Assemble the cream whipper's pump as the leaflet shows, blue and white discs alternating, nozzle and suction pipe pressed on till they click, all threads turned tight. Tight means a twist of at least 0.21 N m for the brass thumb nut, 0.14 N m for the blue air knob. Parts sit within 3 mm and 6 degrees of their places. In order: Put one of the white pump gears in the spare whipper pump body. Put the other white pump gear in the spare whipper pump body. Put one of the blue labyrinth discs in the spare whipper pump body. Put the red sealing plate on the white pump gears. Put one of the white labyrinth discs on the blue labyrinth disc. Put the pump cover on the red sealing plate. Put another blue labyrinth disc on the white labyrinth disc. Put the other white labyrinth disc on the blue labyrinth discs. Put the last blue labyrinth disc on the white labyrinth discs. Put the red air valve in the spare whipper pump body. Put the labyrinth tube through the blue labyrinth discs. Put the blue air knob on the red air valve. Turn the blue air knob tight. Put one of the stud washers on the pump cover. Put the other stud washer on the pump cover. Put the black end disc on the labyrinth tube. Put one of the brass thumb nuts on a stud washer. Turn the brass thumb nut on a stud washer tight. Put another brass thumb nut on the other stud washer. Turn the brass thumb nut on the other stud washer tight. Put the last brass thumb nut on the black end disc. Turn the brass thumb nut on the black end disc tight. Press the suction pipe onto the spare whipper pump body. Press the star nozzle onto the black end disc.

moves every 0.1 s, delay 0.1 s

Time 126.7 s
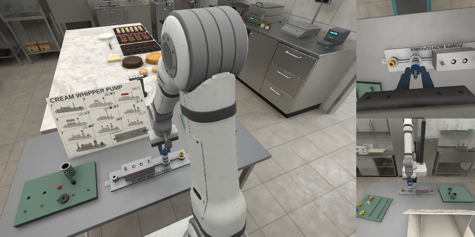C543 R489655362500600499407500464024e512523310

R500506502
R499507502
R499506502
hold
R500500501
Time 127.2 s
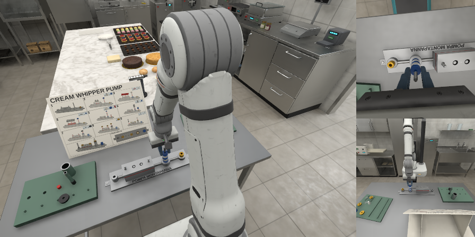C543 R489657363500600500407500464024e511523312

hold
hold
hold
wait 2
R499501502
R499503502
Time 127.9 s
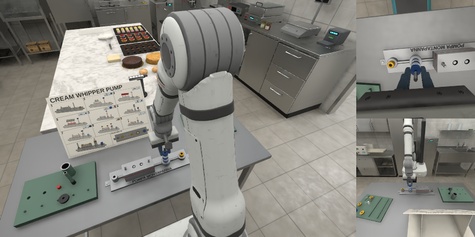C543 R490656362500600500407500464024e512523311

R499505502
R499506502
R499507501
R499500501
hold
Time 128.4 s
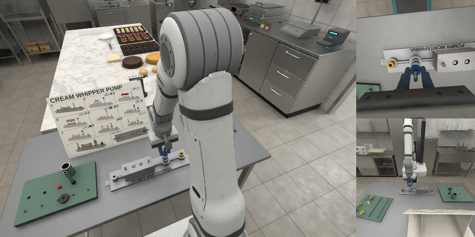C543 R489656362500600500407500464024e511523311

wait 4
R500501502
hold
R499502502
hold
hold
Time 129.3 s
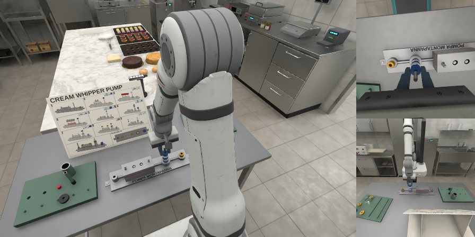C543 R489656362500600499407500464024e511523311

R499502501
hold
R500502502
hold
hold
R500502503
R499502503
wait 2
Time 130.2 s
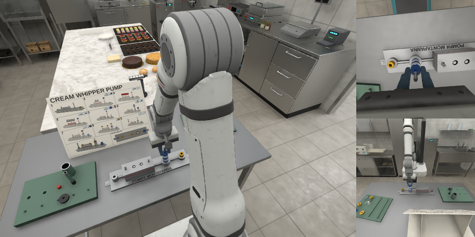C543 R489656362500600499407500464024e511523311

R498503502
R499503502
hold
R499504502
R499505502
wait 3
R499507502
R499508502
R499510502
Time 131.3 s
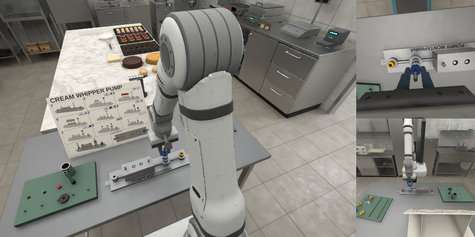C543 R489657363500600500407500464024e511523312

R499511502
hold
hold
hold
R499501502
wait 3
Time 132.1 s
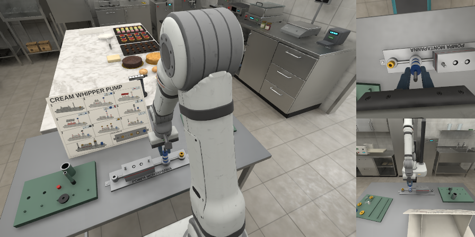C543 R489656362500600499407500464024e511523311

R500500501500500500500
hold
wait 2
R500500500
hold
hold
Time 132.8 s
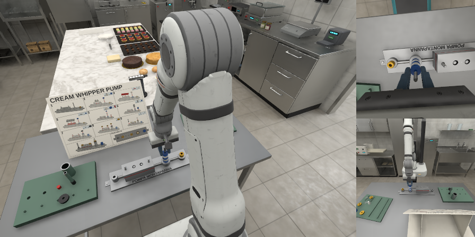C543 R489657362500600499407500464024e511523311

hold
R500500500500500500511
hold
hold
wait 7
R500495501
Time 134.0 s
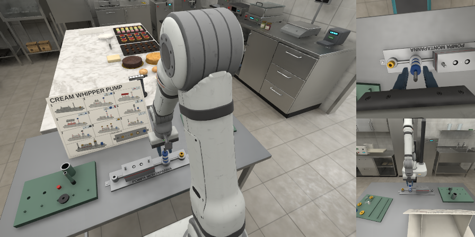C543 R489657362500600499407500464035e511523311

R499487501501500500500
R498471500
R494458498500499500491
R480459494500495500500
R464471489500491500500
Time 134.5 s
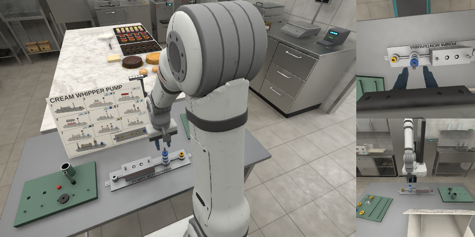C543 R486642361500600500408500461032e515519300

R452487486500489500500
R448498485499488500500
R447503484499487500500
R447504484500487501500
R447504483500488501500
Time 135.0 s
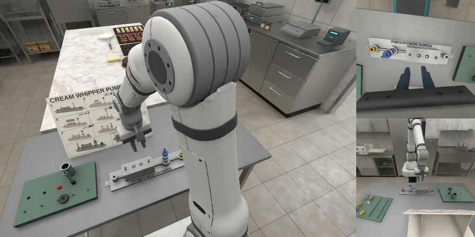C543 R460639353501600500418501442026e506520299

R446504484500488501500
R446504485500487500500
R446504484500487500500
R447504484499487501500
R447504484499488501500
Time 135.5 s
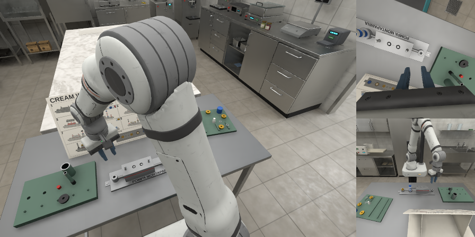C543 R432641345501600500433501426026e492525301

R447504484500488501500
R446503484500488501500
R447503484500487500500
R447503484500487500500
R447504484500488501500
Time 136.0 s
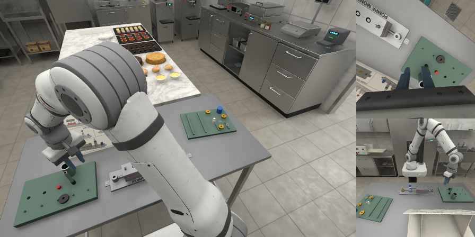C543 R404643336501600500452501413026e475534301

R448505484500488501500
R452515486500489501500
R459527488500490500500
R475539493500494500500
R489544497
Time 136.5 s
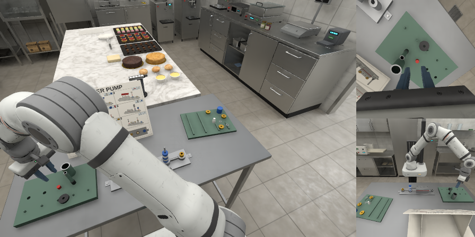C543 R382653330501600500468501405026e458547301

R498537500
R500526500
R501513500
hold
hold
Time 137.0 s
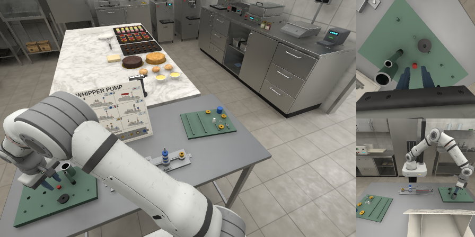C543 R382665330500600501468501405026e453553303

hold
R500509501
R500517502
R500519502
R500515501
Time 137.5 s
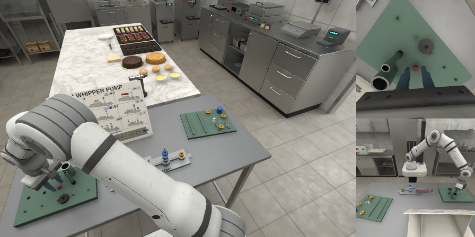C543 R382671330500600500468501405026e452555304

R501508500
hold
R500500500
R500500500500500500474
hold
hold
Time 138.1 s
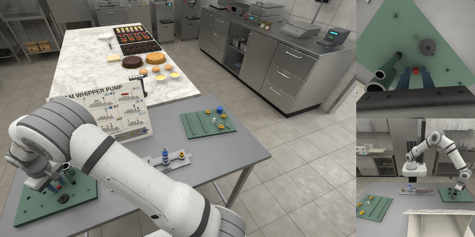C543 R382673330500600500468501405024e451556304

hold
hold
hold
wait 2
R500494500
R500489500
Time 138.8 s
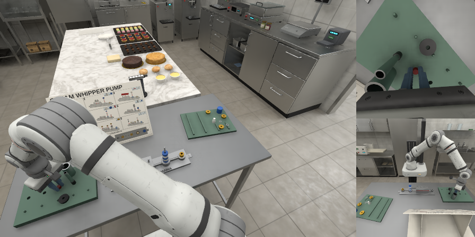C543 R382672330500600500468501405012e451556304

R500485499
R500484499
R500474500
R501462500
R505451501
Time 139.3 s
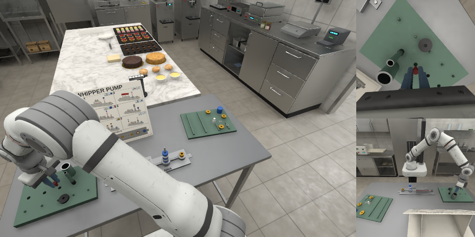C543 R382660330500600501468501405012e455550302

R511449503499501500500
R526459508499505500500
R542474513500509500500
R553486516500511500500
R556493517500511500500
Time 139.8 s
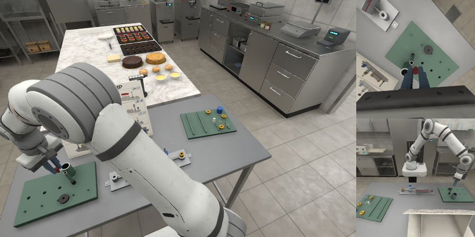C543 R397642335499600500458500409012e471536301

R556497517500511499500
R556498517500511499500
R556498517500511499500
R556497517500511500500
R556497517500511500500
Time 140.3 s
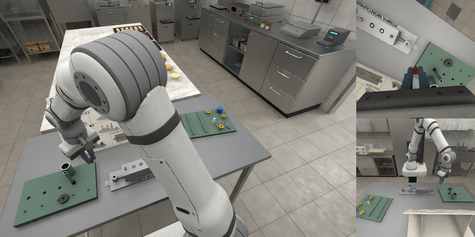C543 R427641344499600500441499419012e489526301

R556497517500511499500
R556498517500511499500
R556498517501511499500
R556497517501511499500
R556497517500511499500
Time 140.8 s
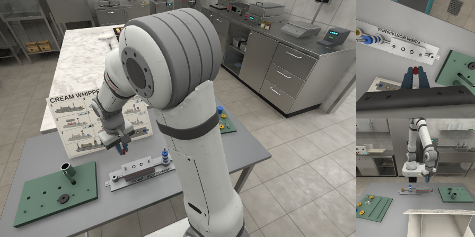C543 R456639353499600500426500433012e505521300

R556497517500511500500
R556497517500511499500
R556497517500511499500
R556497518500512499500
R556498518500512499500
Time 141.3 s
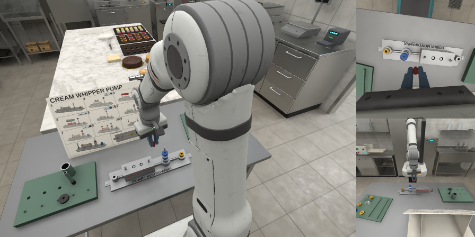C543 R485638362499600500414499449012e516518298

R555500518501511499500
R549512516501509499500
R541527514500508499500
R525542509
R510549505500502500500
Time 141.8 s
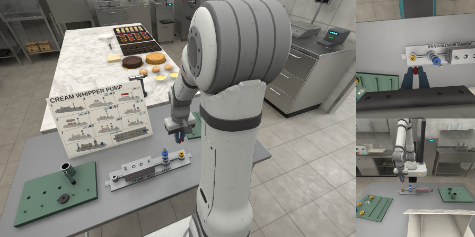C543 R508648369500600500407500463012e520520306

R501542501
R499530500
R500518500
R500511500
R500505500
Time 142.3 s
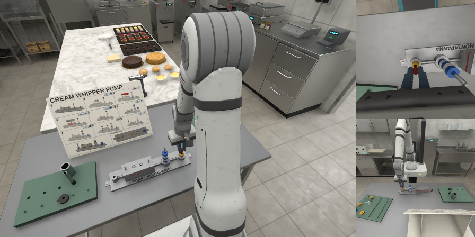C543 R508662369500600500407500464012e518525318

hold
R500500500
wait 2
R500502501
R500504501
R500506501
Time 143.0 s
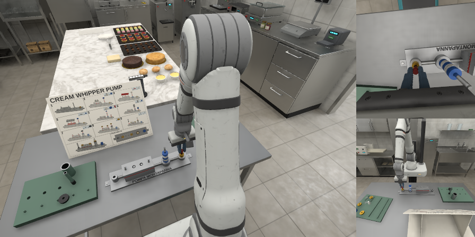C543 R508664369500600500407500464012e518526320

R500506500
R500505499
R500505500
R500507500
R500508500
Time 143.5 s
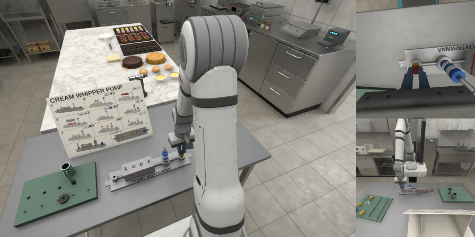C543 R508666370500600500407500464012e518527322

R500508500
R500508500
R500509500
R500509500
R500510500
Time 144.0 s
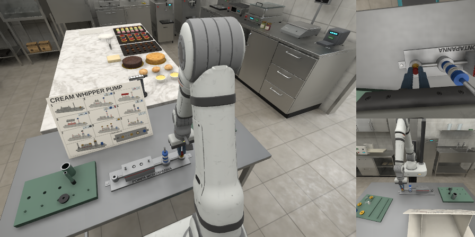C543 R508668370500600500407500464012e517528324

R500500501
hold
hold
hold
hold
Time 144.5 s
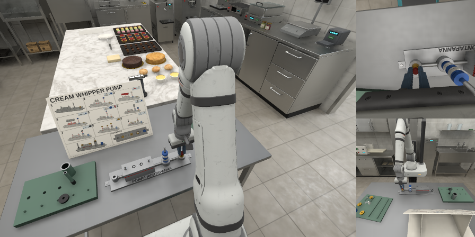C543 R508668370500600500407499464012e517528323

hold
R500500500500500500511
hold
hold
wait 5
R500493500
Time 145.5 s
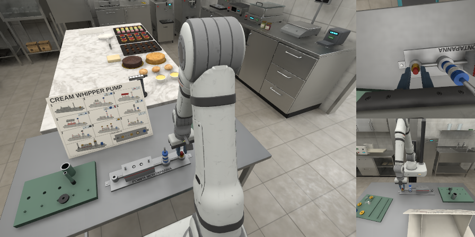C543 R508668369500600500407499464023e517528323

R500483500
R500468499
R498456499500500500525
R488453497
R475458495
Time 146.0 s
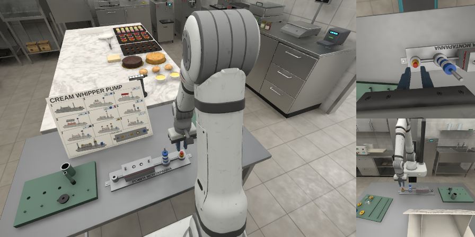C543 R507653369500600500407500464023e519521309

R460474492
R450489491
R445499490500500500500
R444502490
R444502490
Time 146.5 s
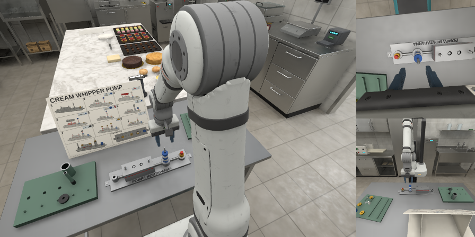C543 R484644365500600500407500464048e512520304

R444502490
R444502490
R444502489
R444502489
R444502490
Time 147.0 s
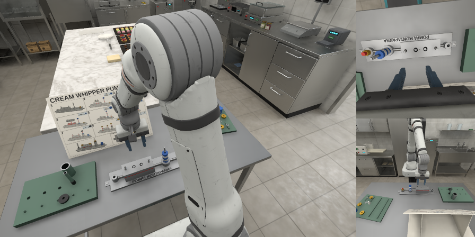C543 R456644359501600500407501464048e499524306

R444502490
R444502490
R445502489
R445502490
R445501490
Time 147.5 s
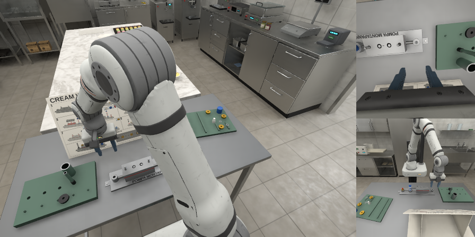C543 R427645354501600500407501464048e484531308

R444501490
R444501489
R445502489
R448506490
R454511492
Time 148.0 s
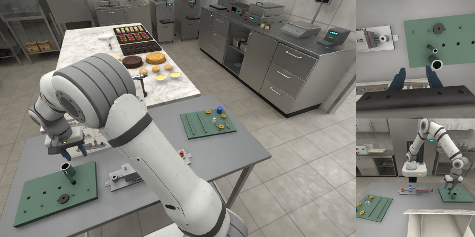C543 R398646348500600500407501464048e467542309

R469516495
R486517497
R497510499
hold
R500500500
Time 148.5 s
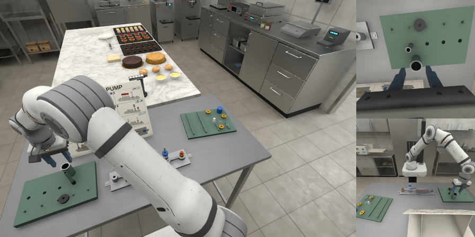C543 R387653346500600500407500464048e460549309

hold
R500501500
R500507500
R499514499
R499519499
R499520500
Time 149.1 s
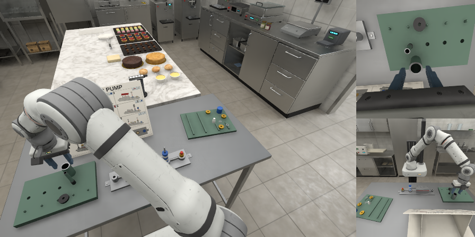C543 R386658346500600500407500464048e458551310

R500518500
R500513500
hold
R501502500
hold
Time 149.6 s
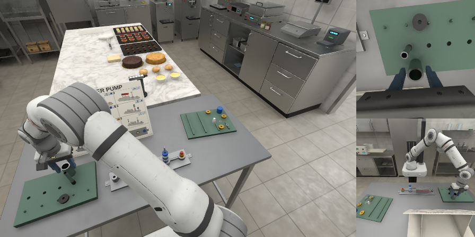C543 R387663346500600500407500464048e457553311

R500500500500500500480
hold
hold
hold
hold
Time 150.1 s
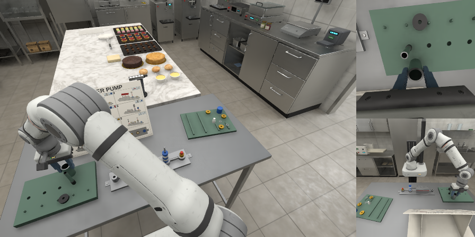C543 R387663346500600500407500464035e456553311

hold
hold
R500500500500500500491
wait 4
R500494500
R503487500
R516479502
R533475505
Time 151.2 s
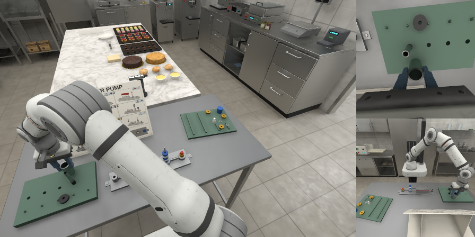C543 R389659346500600500407500464034e460550310

R546475507
R552479508
R554482508
R554483508
R555483508
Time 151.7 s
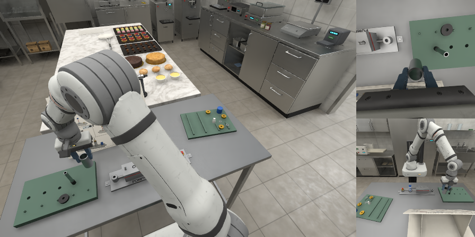C543 R415649350500600500407500464034e478534308

R555483508
R554482508
R554482508
R554483508
R555483508
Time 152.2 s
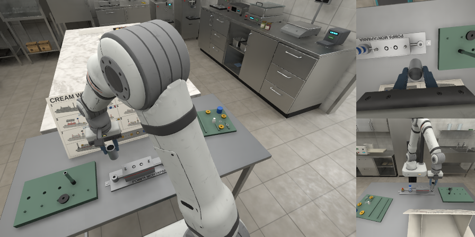C543 R443640355499600500407499464034e497524304

R555482508
R555482508
R554482508
R554483509
R555486509
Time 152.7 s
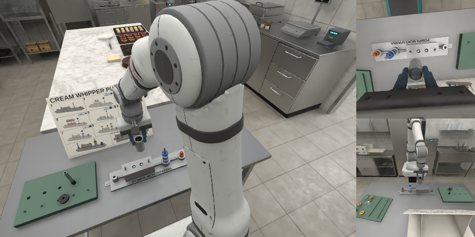C543 R471631359499600500407499464034e513518295

R553492508
R541511507
R527529505
R513533504
R504526502
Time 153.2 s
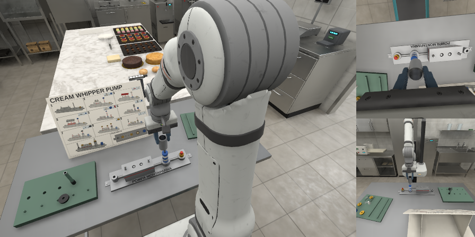C543 R489639362500600500407500464034e517518297

R500517500
R499510500
R500504500
hold
hold
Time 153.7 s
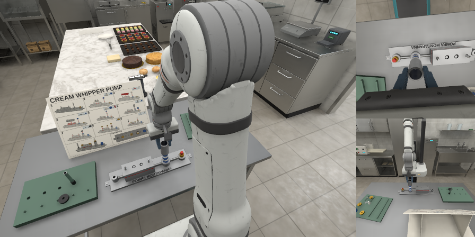C543 R489644362500600500407500464034e516519301

hold
R500500500
R500502500
R500504501
R500505501
R500505500
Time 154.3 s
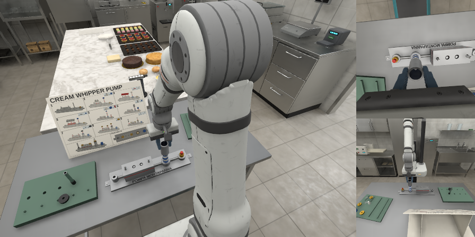C543 R489645362500600500407500464034e515520302

R500505500
R500505500
R500505500
R500505500
R500505500
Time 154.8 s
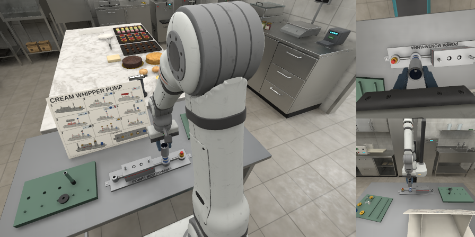C543 R489648362500600500407500464034e514520304

R500506500
R500499500
hold
hold
hold
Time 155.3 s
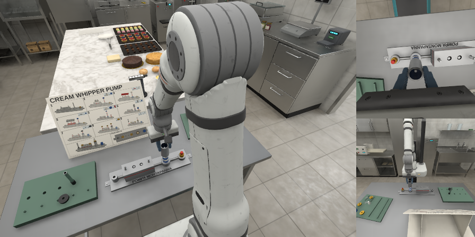C543 R489648362500600500407500464034e514520304

hold
hold
R500500500
R500503500
R500505500
